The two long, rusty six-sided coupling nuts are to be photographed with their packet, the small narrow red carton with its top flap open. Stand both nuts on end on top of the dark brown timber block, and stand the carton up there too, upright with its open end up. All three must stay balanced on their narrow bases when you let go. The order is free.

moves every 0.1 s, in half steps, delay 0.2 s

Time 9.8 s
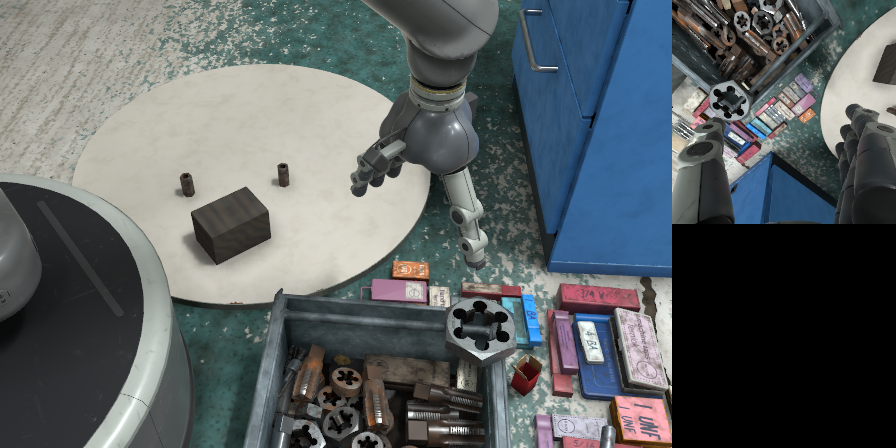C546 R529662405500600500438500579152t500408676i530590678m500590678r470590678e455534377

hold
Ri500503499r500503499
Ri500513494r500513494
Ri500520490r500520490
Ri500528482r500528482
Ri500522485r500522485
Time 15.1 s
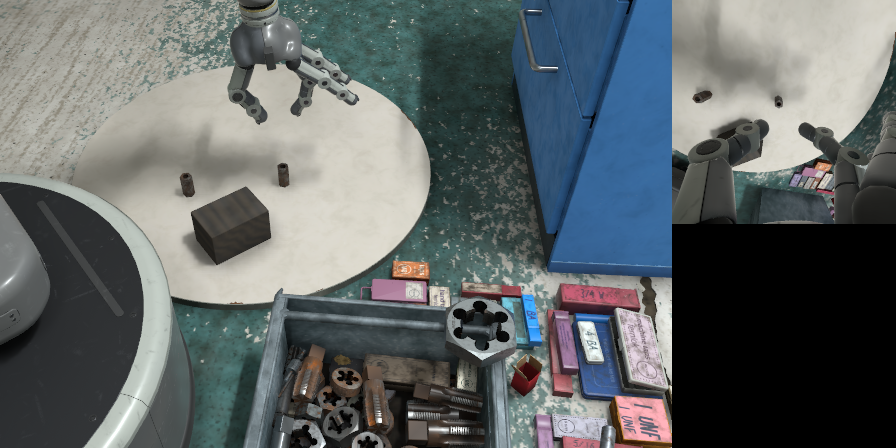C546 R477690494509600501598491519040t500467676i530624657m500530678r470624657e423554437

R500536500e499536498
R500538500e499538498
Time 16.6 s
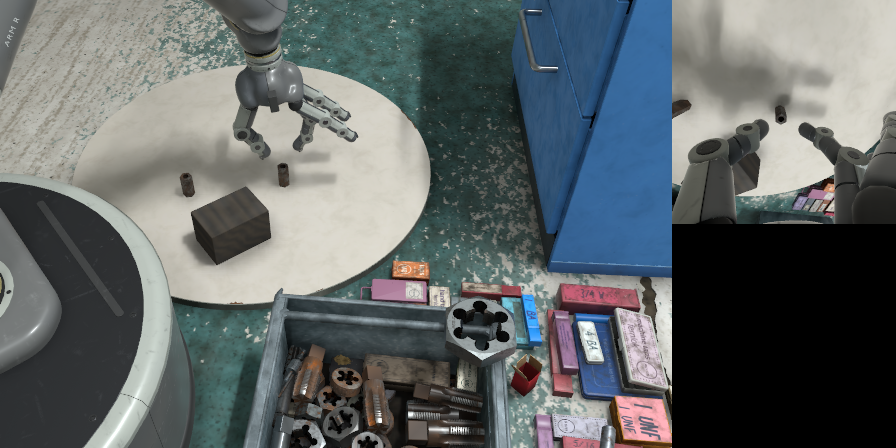C546 R477708494509600502598491519040t500467676i530624657m500530678r470624657e423573437

R499536496t500504500m500496500
R501530497t500503499i500499501m500496499r500499501
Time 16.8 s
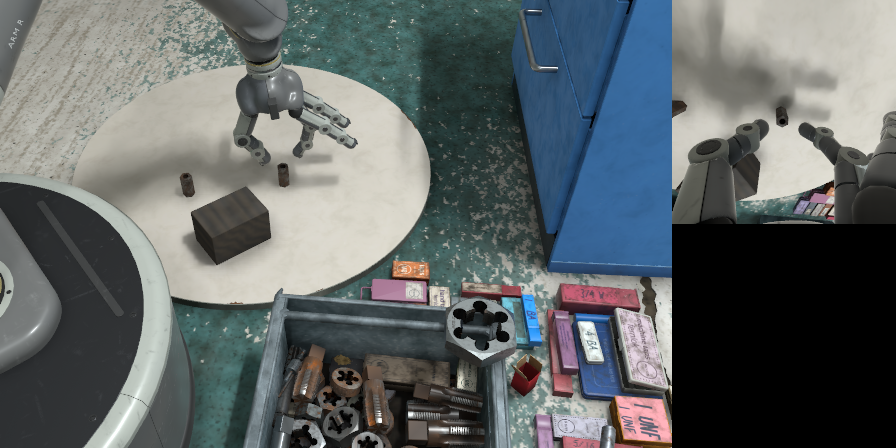C546 R476714493509600501598491519040t500467676i530624657m500530678r470624657e424576438

R500524500t500504500i500501500m500497500r500501500
Rt500503499i500500501m500497499r500500501
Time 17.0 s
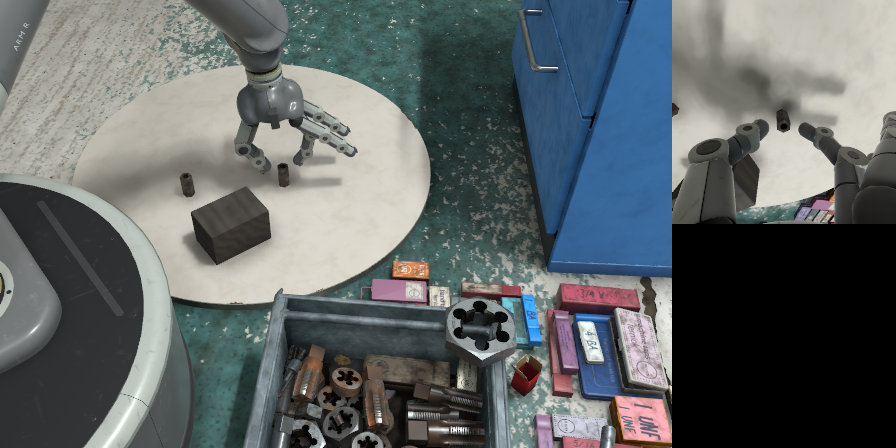C546 R476717492509600501598491519037t500469676i530624657m500529678r470624657e425578439

Rt500505499i500495504m500493498r500495504
R500500500t500501500i500499500m500498500r500499500
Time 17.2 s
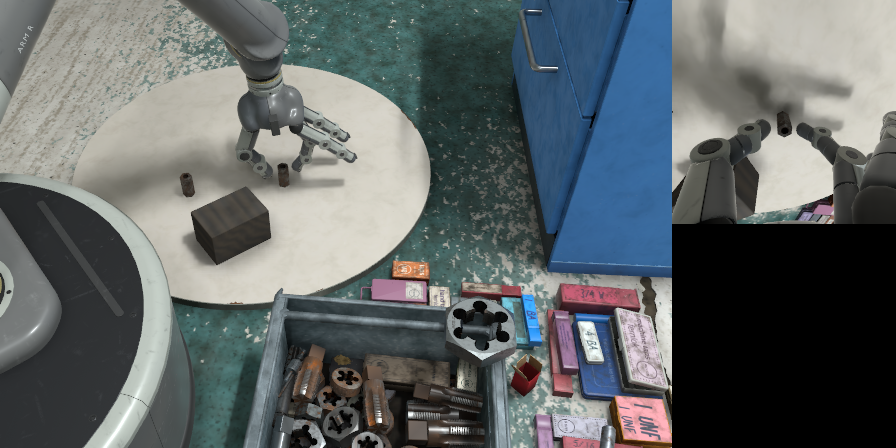C546 R476719492509600501598491519033t500470676i530625657m500527678r470625657e426579440

Rt500503499i500498502m500495499r500498502
Rt500503501i500504497m500498502r500504497
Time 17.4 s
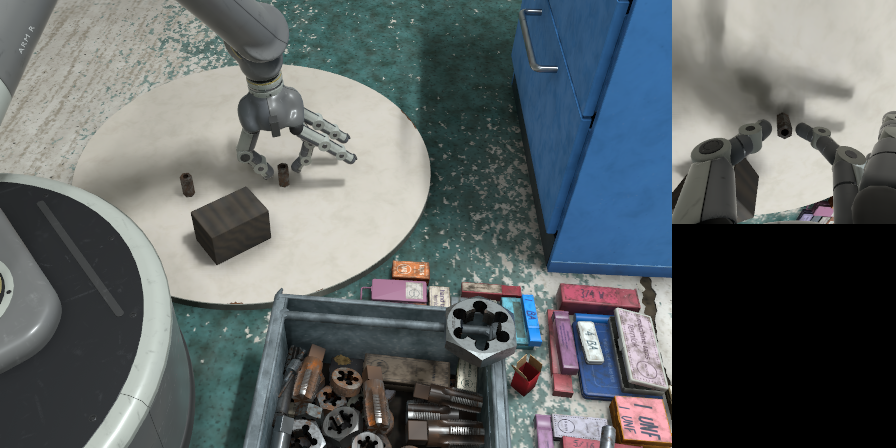C546 R477719493509600502598491519028t500473675i530622659m500524677r470622659e426579440

hold
Rt500503501m500498501
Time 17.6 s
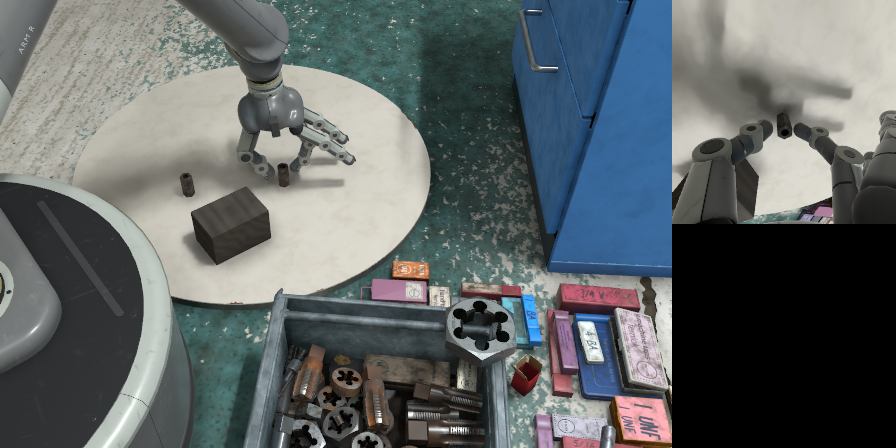C546 R477719493509600502598491519026t500473675i530623659m500523677r470623659e426579440

Rt500504500m500495500
Rt500505500m500494500
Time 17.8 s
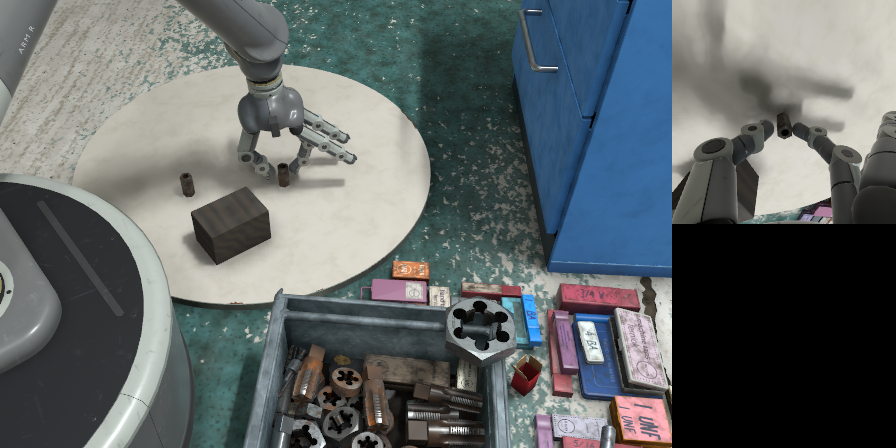C546 R477719492509600502598491519022t500475676i530625657m500521678r470625657e426579440

Rt500505500
Rt500502500m500499500
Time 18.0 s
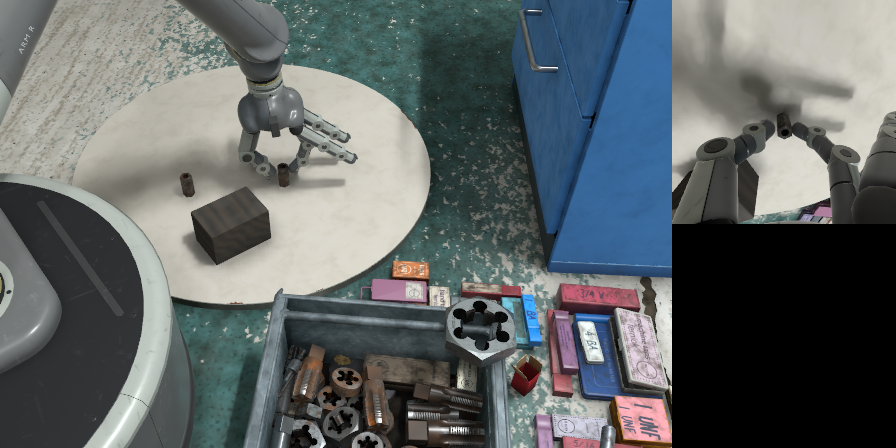C546 R477719492509600502598491519019t500477676i530625657m500519678r470625657e426579440

Rt500502499i500499501m500495498r500499501
Rt500504498i500495504m500490496r500495504
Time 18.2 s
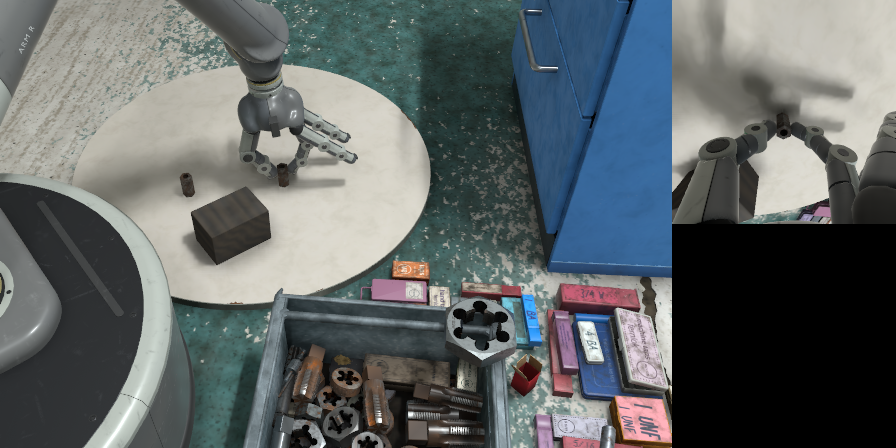C546 R477719492509600502598491519016t500479676i530625657m500518679r470625657e426579440

Rt500506497i500491508m500488495r500491508
Rt500507498m500488496
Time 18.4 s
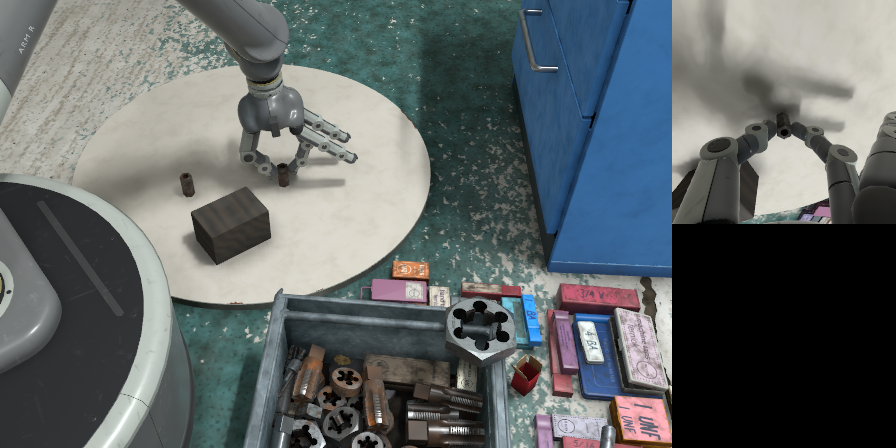C546 R477719492509600502598491519016t500479676i530625657m500518679r470625657e426579440

Ri500492506r500492506
Rt500507498i500492506m500489496r500492506
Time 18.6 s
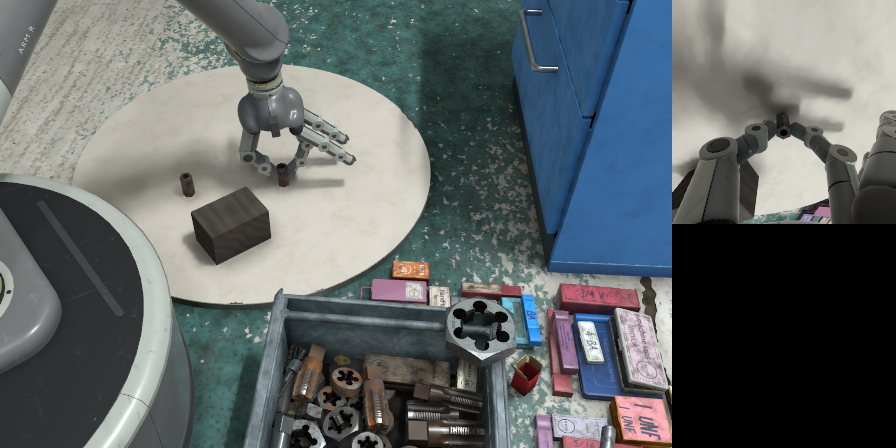C546 R476719492509600502598491519015t500479676i530619662m500517678r470619662e426579440

Ri500492506r500492506
Ri500492505r500492505
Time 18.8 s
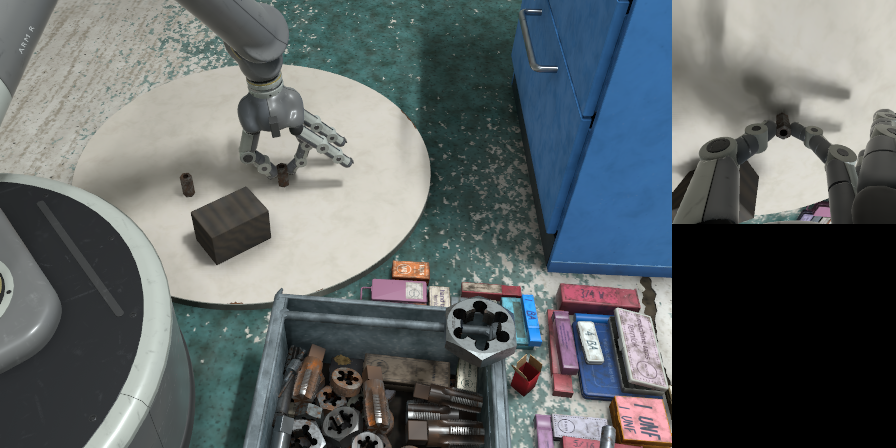C546 R477719492509600502598491519014t500479676i530615665m500517678r470615665e426579440

R500496500
R500484500i500498501r500498501
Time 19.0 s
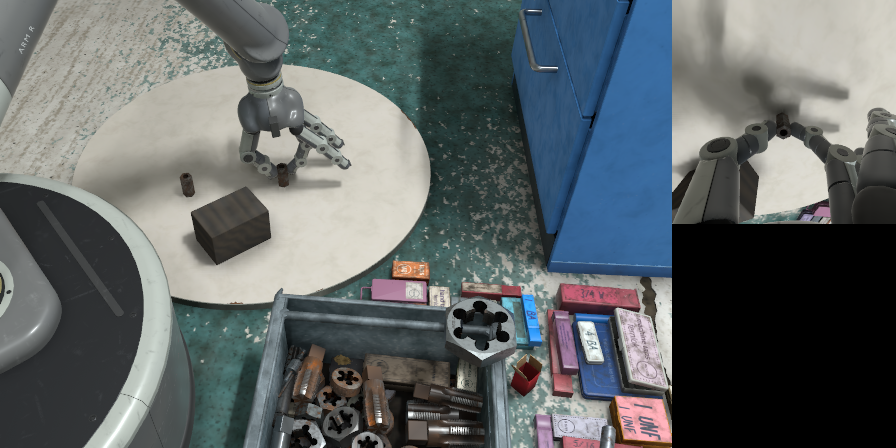C546 R477719492509600502598491519014t500479676i530609669m500517678r470609669e426579440

R499466498i500496502r500496502
R493442490i500495503r500495503
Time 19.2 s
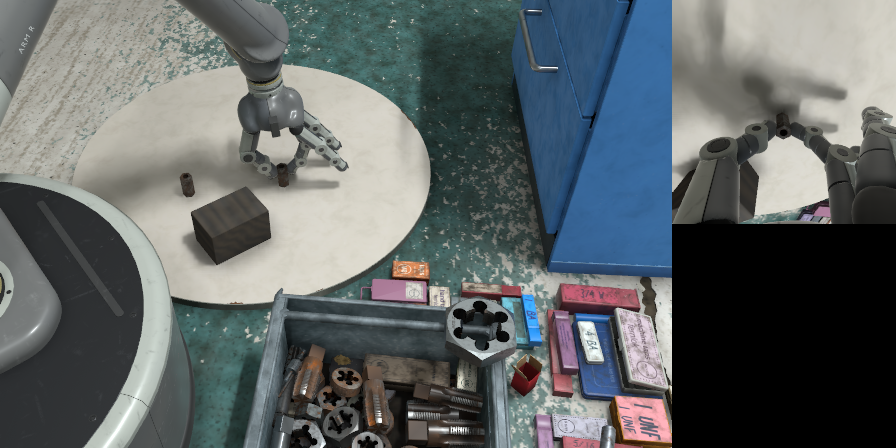C546 R476719492509600501598491519014t500479676i530605671m500517678r470605671e425578439

R484424477
R471424457i500496502r500496502
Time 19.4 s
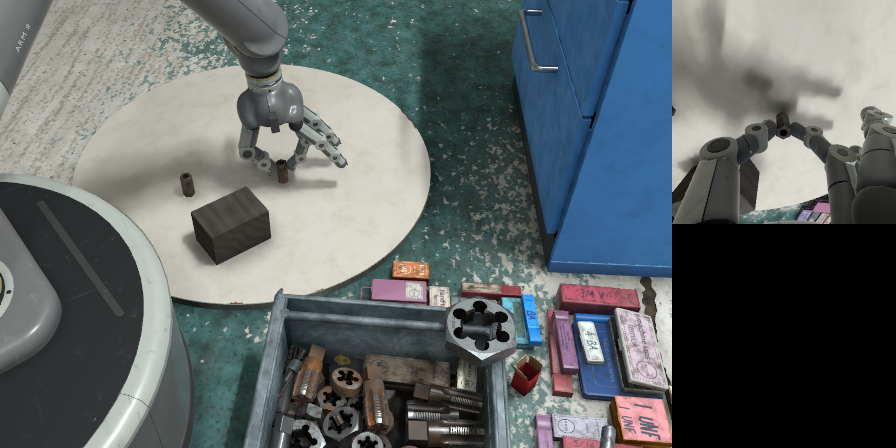C546 R476714492509600502598491519014t500479676i530605672m500517678r470605672e423574437

R460434437
R452448424
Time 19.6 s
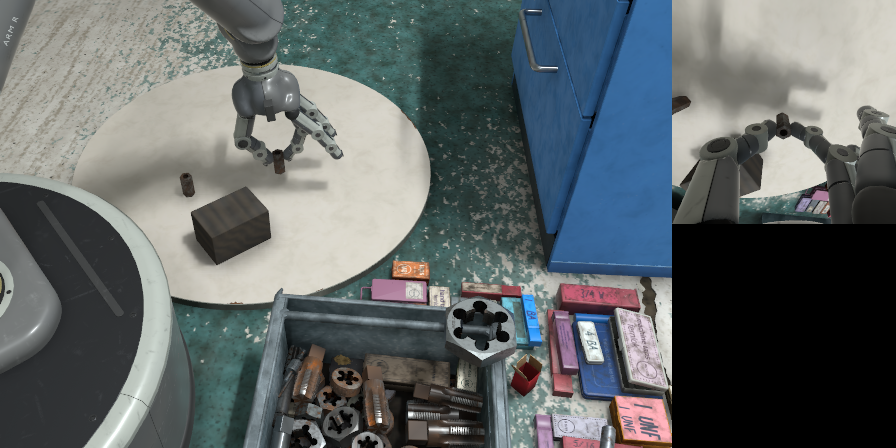C546 R473703487509600502598491519014t500479676i530601674m500517678r470601674e420566431

R445464419i500498501r500498501
R443480415
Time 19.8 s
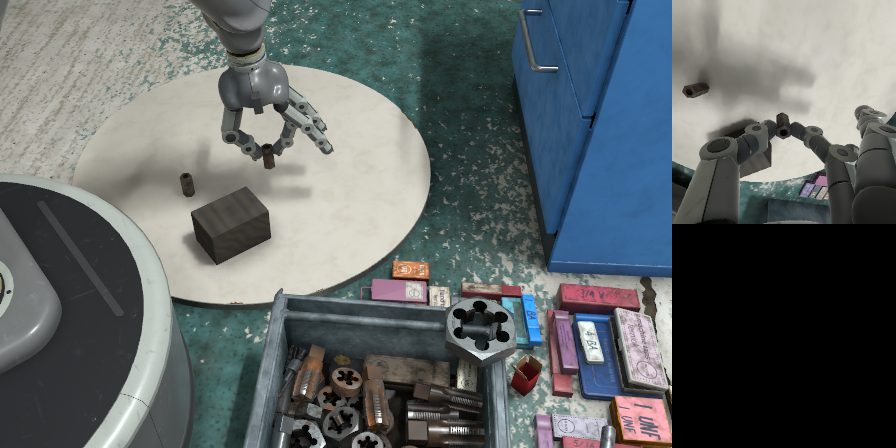C546 R467697479509600502598490519014t500479676i530599675m500517678r470599675e415559423

R448492419
R459504436
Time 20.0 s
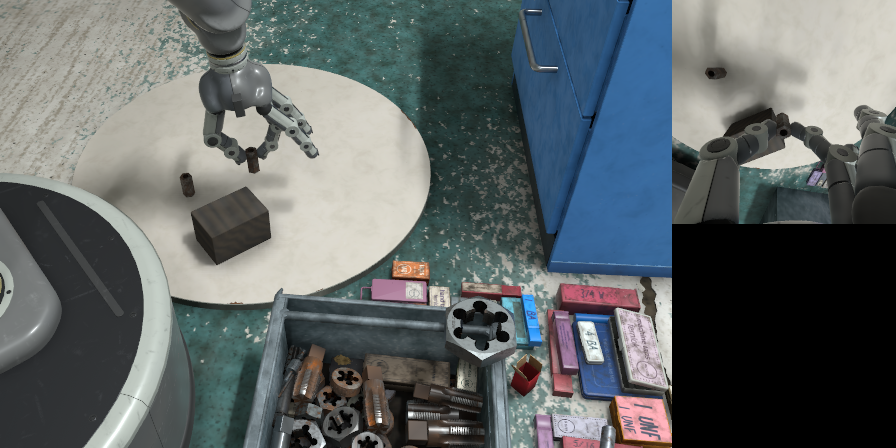C546 R462695472509600502598490519014t500479676i530599675m500517678r470599675e411553416

R470512455
R486510478
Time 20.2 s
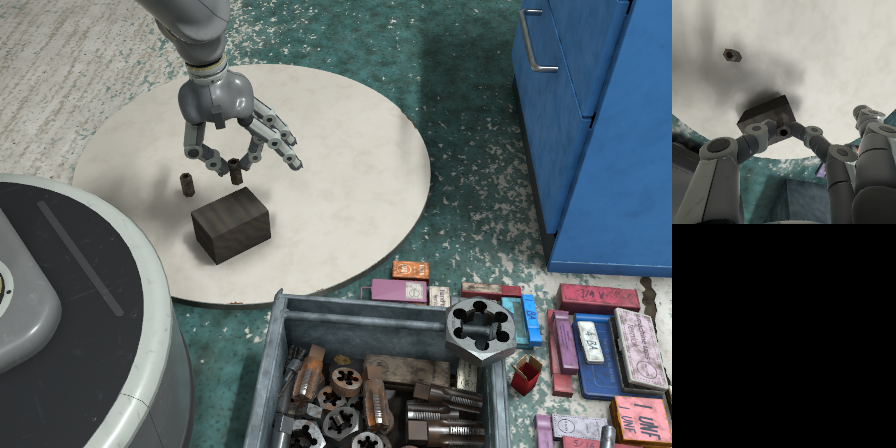C546 R456695462509600502598490519014t500479676i530598675m500517678r470598675e408550412

hold
R500500500
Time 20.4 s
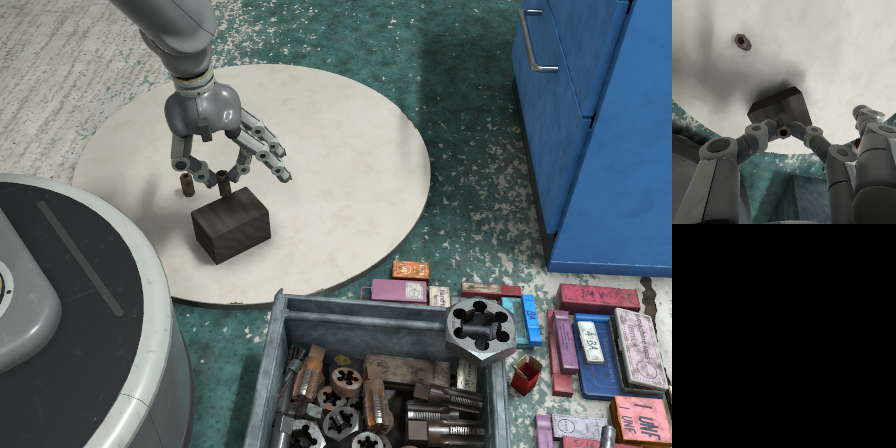C546 R454696459509600502598491519014t500479676i530598675m500517678r470598675e408550411

hold
R500502500
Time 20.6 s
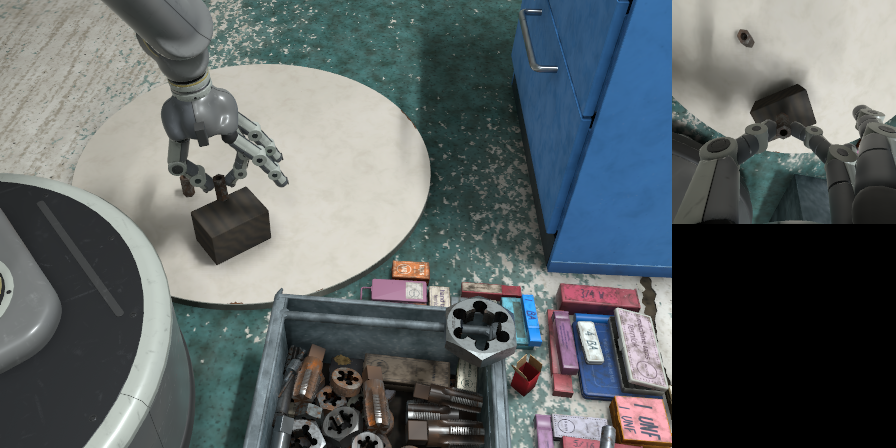C546 R454696459509600502598491519014t500479676i530598675m500517678r470598675e408550411

R501510502498500501500
R502520503496500505500
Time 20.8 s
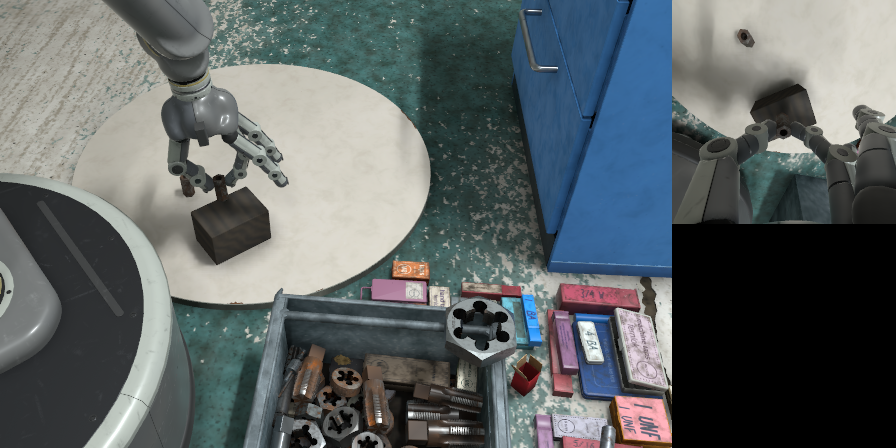C546 R454696459509600502598491519014t500479676i530598675m500517678r470598675e408550411

R501522502
R501516502
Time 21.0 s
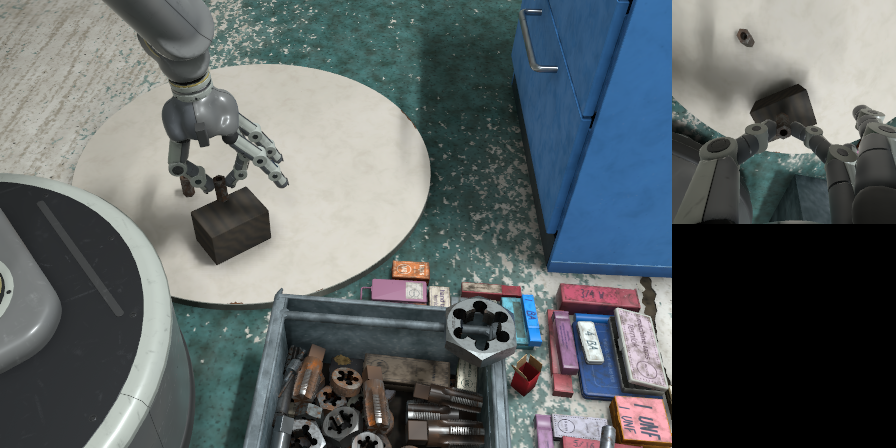C546 R454698460508600501598492519014t500479676i530598675m500517678r470598675e410551413

R498510501
R500508500
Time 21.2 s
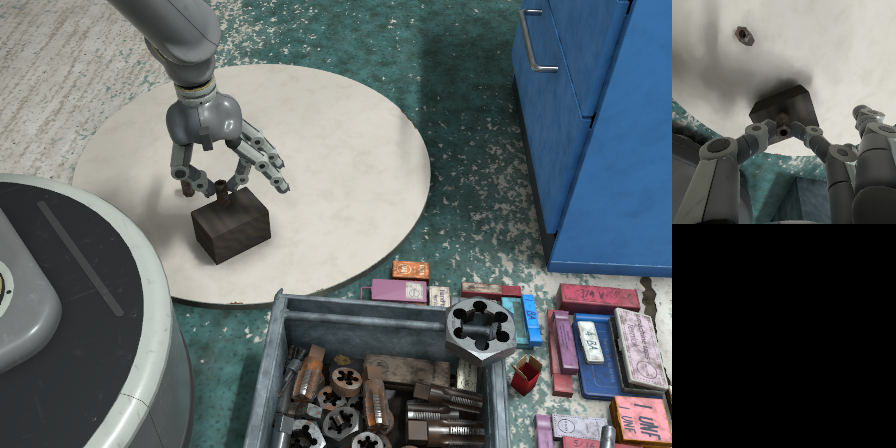C546 R454700460507600500598494519014t500479676i530598675m500517678r470598675e411552415

R500504500
R500502500t500505498i500499500m500492497r500499500
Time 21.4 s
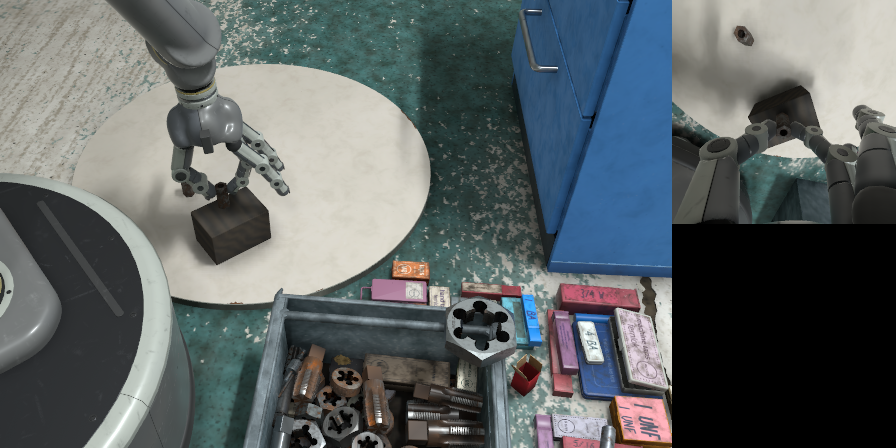C546 R454701460507600500598494519014t500479676i530598675m500517678r470598675e411553416

Rt500502499m500497499
Rt500499500i500501500m500501500r500501500
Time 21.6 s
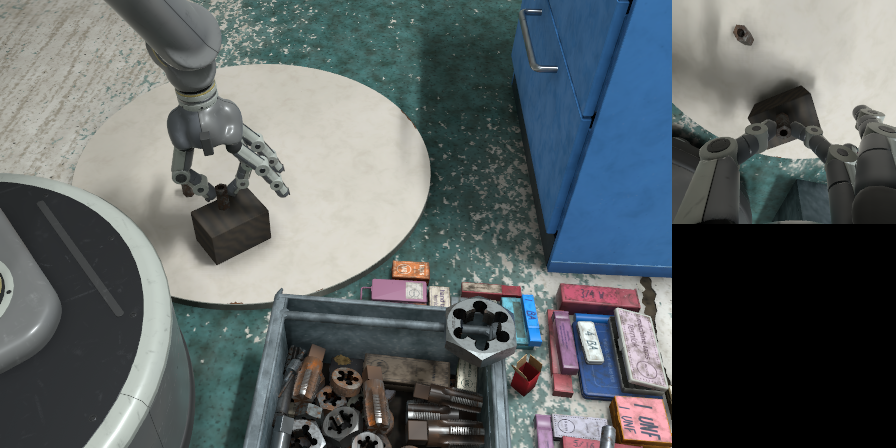C546 R454702460507600500598493519014t500479676i530598675m500517678r470598675e411553416

Rt500498500i500501500m500502500r500501500
Rt500496500m500503500
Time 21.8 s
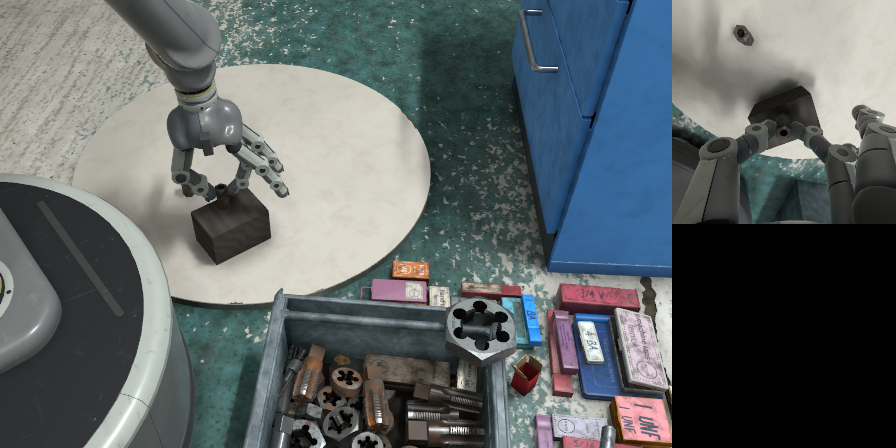C546 R454702460507600500598493519015t500479676i530597676m500517678r470597676e411553416

Rt500495500m500504500
Rt500492500i500513492m500509500r500513492
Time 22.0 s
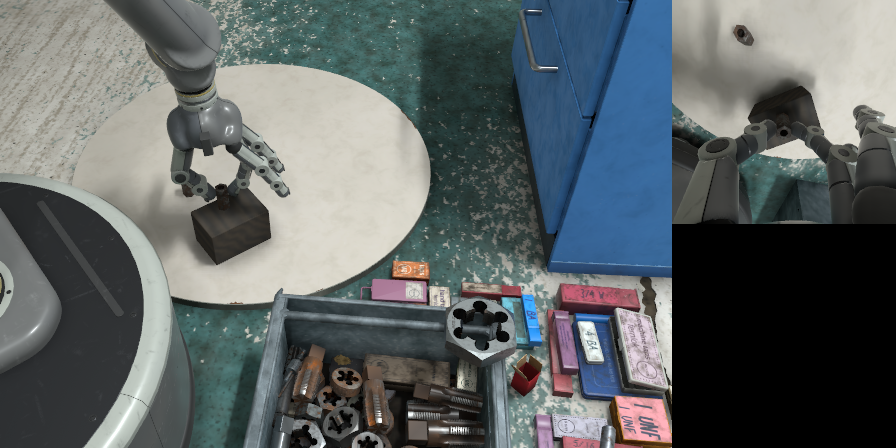C546 R454702460507600500598493519019t500477676i530598675m500519678r470598675e411553416

Rt500495500i500519488r500519488
Ri500520487m500505500r500520487
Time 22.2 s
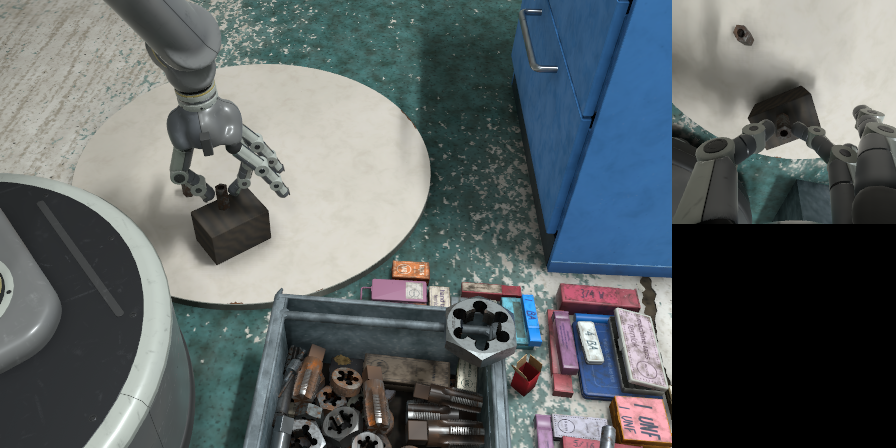C546 R454702460507600500598493519025t500474676i530600674m500522678r470600674e411553416

Ri500514490r500514490
Ri500509493r500509493
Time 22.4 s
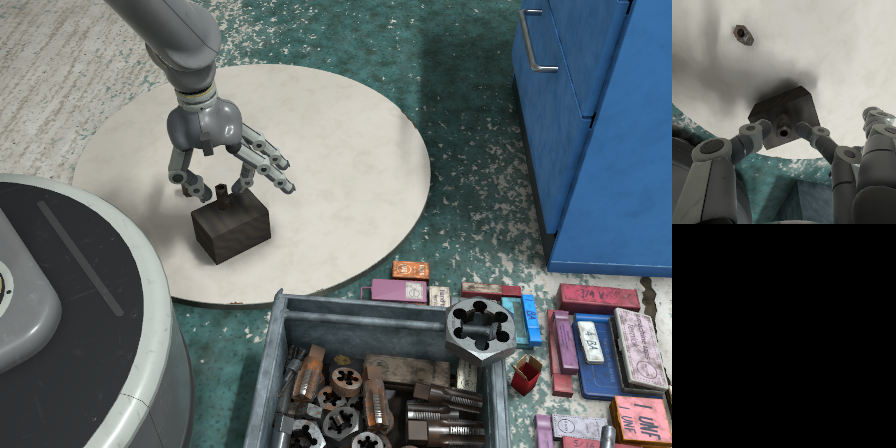C546 R454702460507600500598493519033t500471676i530615665m500527678r470615665e411553416

Ri500505495r500505495
Ri500504497r500504497
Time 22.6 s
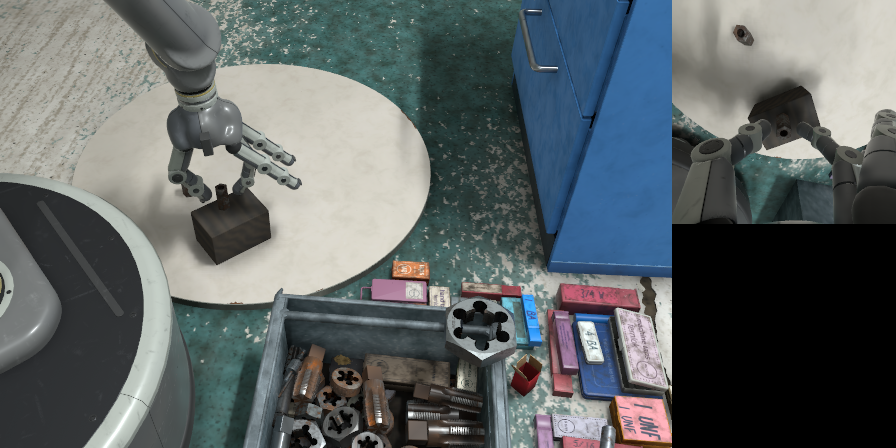C546 R454702460507600500598493519033t500471676i530621661m500527678r470621661e411553416

hold
hold
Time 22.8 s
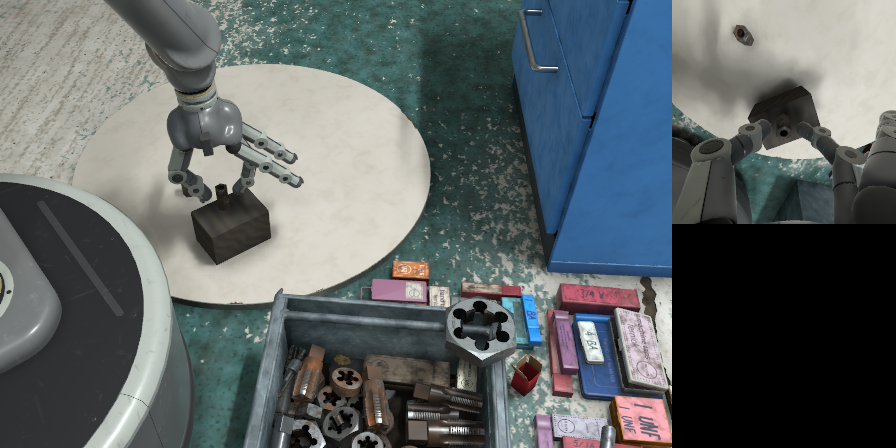C546 R454702460507600500598493519033t500471676i530623658m500527678r470623658e411553416

R500484500t500496500m500503500
R498468504
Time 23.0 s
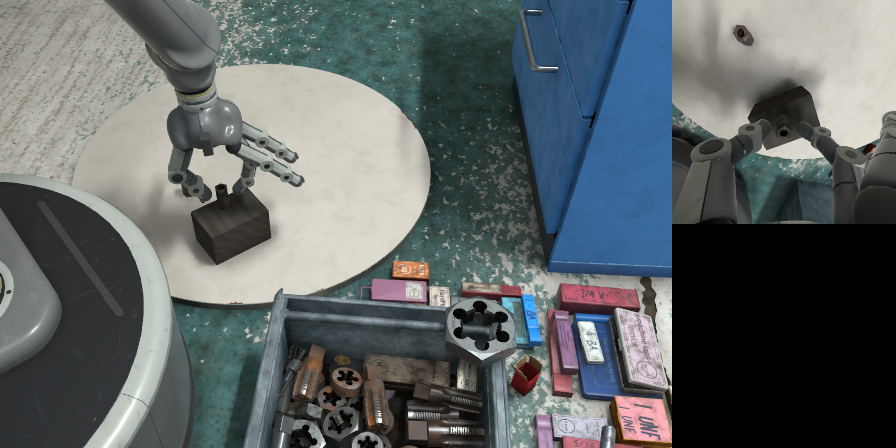C546 R454702460507600500598494519033t500471676i530624657m500527678r470624657e411553416

R485462520500492500500t500497500
R468468538499482498500
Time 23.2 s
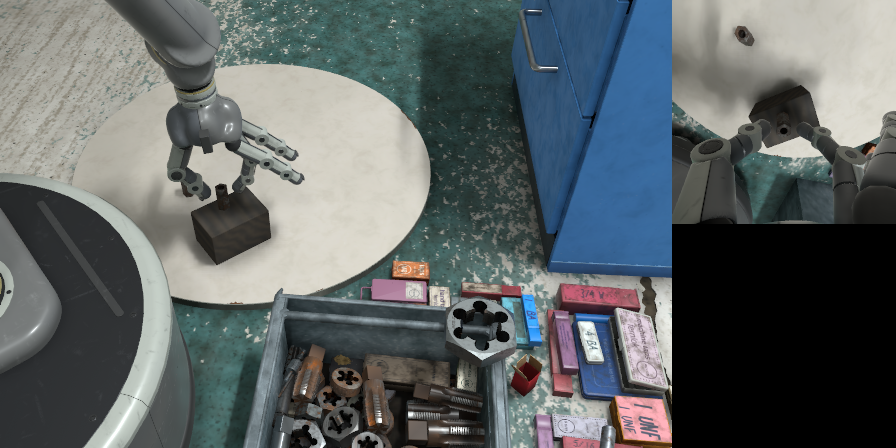C546 R453697461507600500598493520038t500468676i530624657m500530678r470624657e410551413

R454484553501474497500
R446500560502468499500
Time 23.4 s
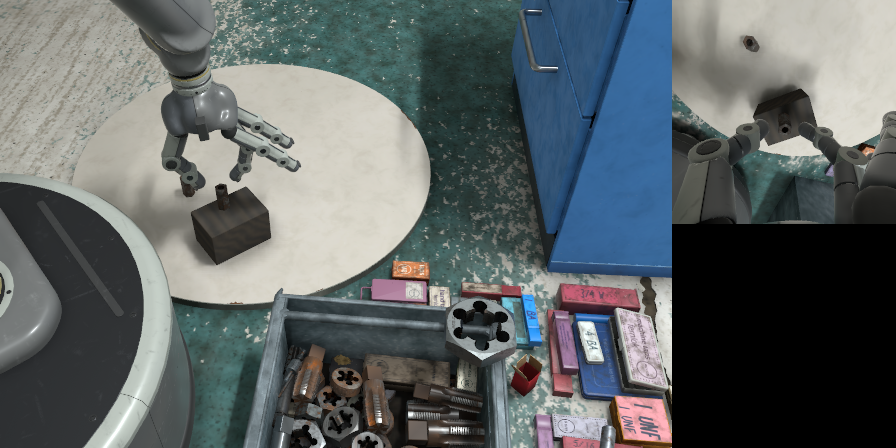C546 R451695464507600500596493526039t500468676i530624657m500530678r470624657e407550412

R446512560501468502500
R450520558503468501500
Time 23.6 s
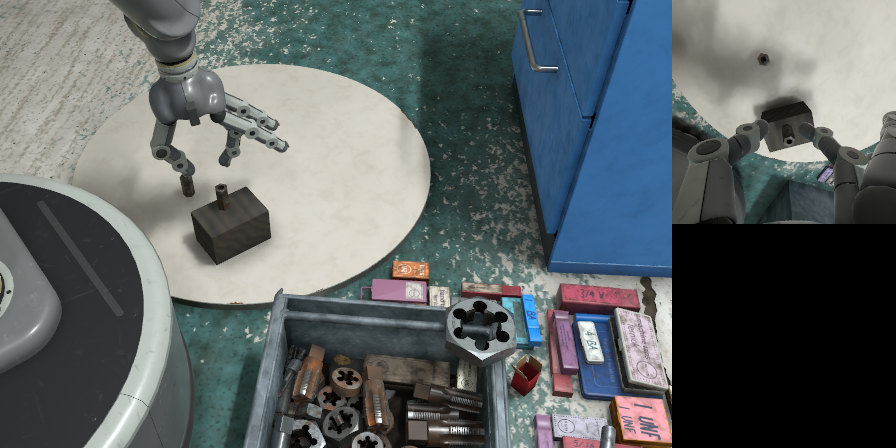C546 R445694471508600502592492537039t500467676i530624657m500530678r470624657e405551414

R452532554502468499500
R457542548502470499500
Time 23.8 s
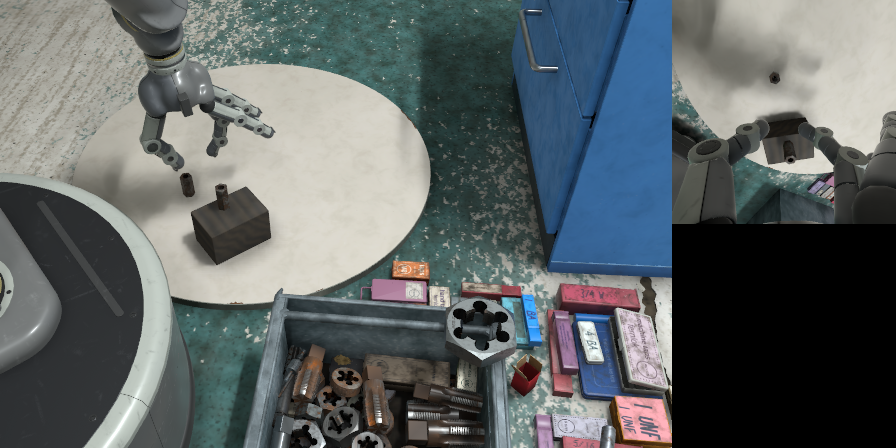C546 R439697478507600503587492548039t500467676i530624657m500530678r470624657e405553418

R471544532503478501500
R485538517503488501500
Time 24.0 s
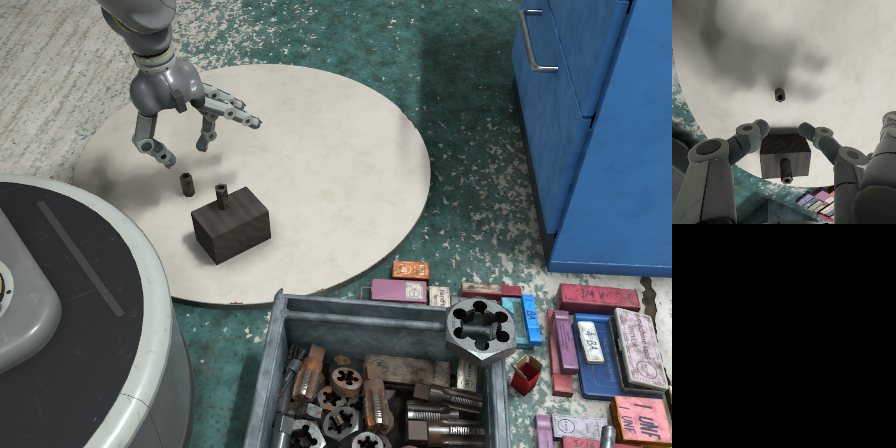C546 R433703484507600504579492560039t500467676i530624657m500530678r470624657e405556423

R494524506503494501500
R498508501
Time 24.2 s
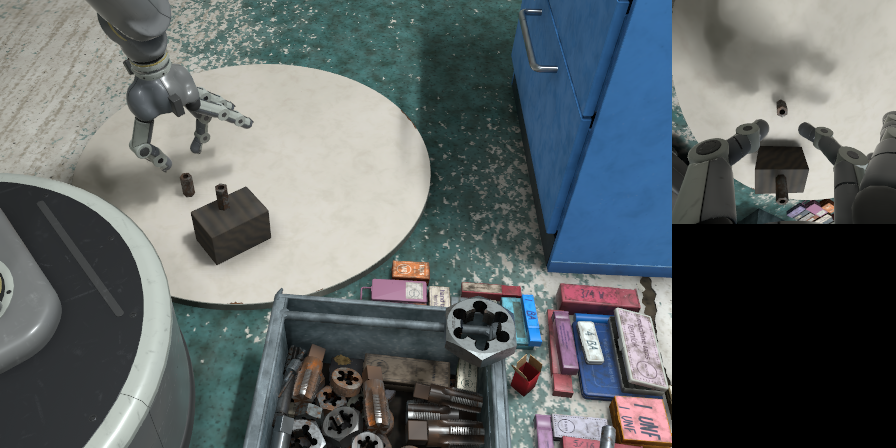C546 R433706486507600505577491563039t500467676i530624657m500530678r470624657e405558426

hold
hold
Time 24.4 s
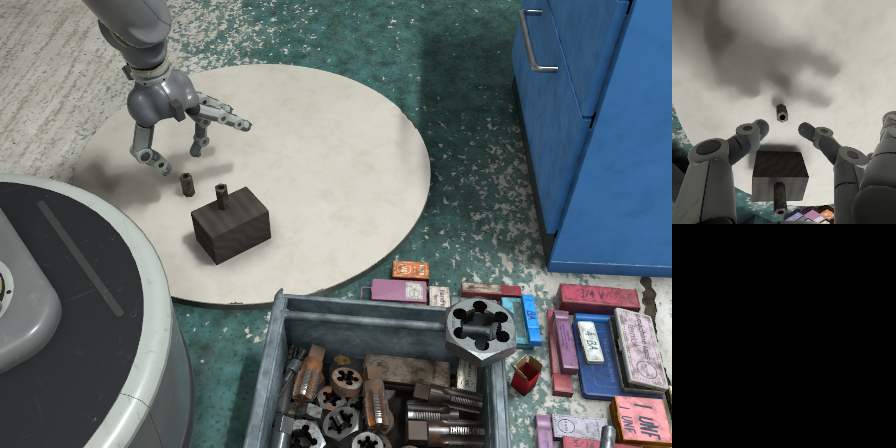C546 R432707486507600506577491564039t500467676i530624657m500530678r470624657e406559427

R502520499
R502542499
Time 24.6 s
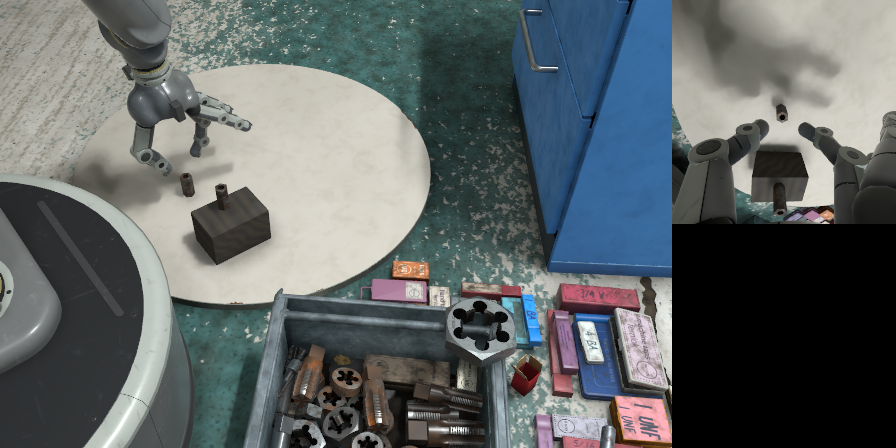C546 R432707486507600506577491563039t500467676i530624657m500530678r470624657e406559426

R499546498
R500538500t500504500m500496500
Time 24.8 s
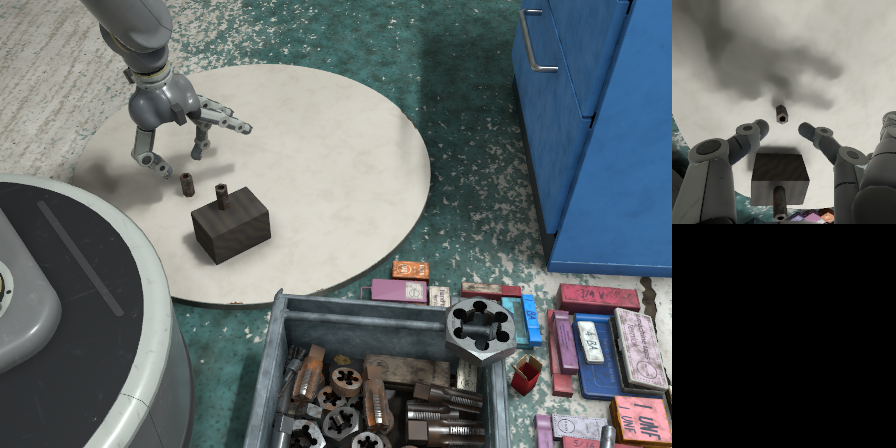C546 R432712486507600506577491563039t500467676i530624657m500530678r470624657e407561429

R500532500t500503499i500499501m500495498r500499501
R500524500t500503500i500501499m500496500r500501499
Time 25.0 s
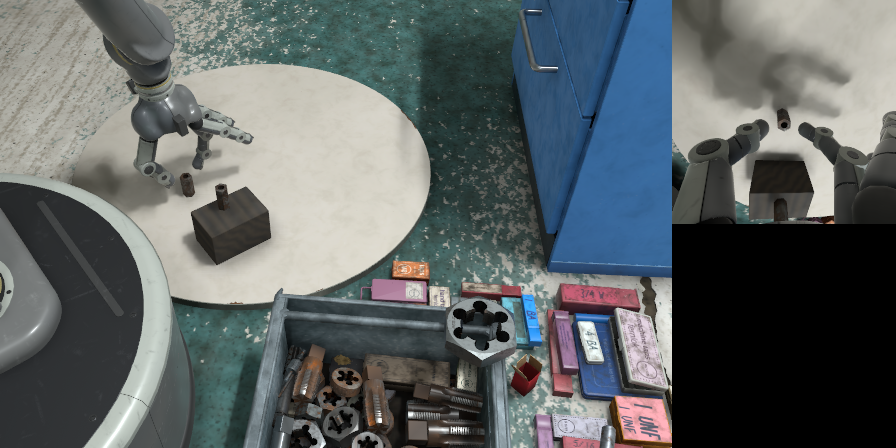C546 R432716486507600506577491563039t500468676i530624657m500530678r470624657e408564432

R500512500t500502499i500500501m500496499r500500501
Rt500505499i500495504m500493498r500495504
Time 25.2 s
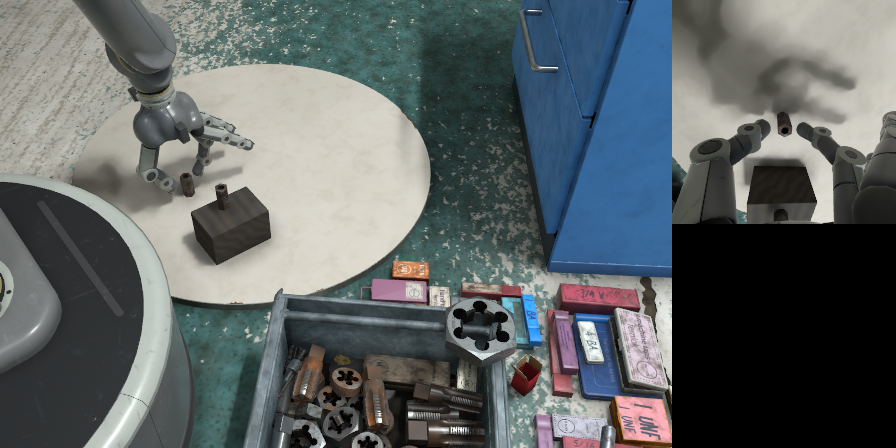C546 R432719486507600506577491563033t500470676i530624658m500526677r470624658e408565434

Rt500501500i500499500m500498500r500499500
Rt500503499i500498501m500496499r500498501
